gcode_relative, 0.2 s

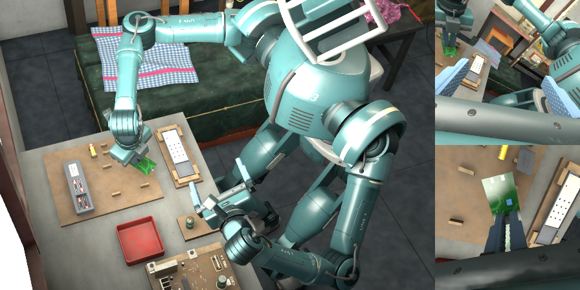R 465 -174 76, -19 -13 -97, -93 -31 22, 8. L 394 78 247, -35 -92 -20, -88 25 40, 110. Base. Camera 886 637 1358, -39 -45 -80, -81 58 7

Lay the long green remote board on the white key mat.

T1 G91 G1 X-13.9 Y-3.8 Z0.9 A0.6 B-4.3 C17.1 S5.8
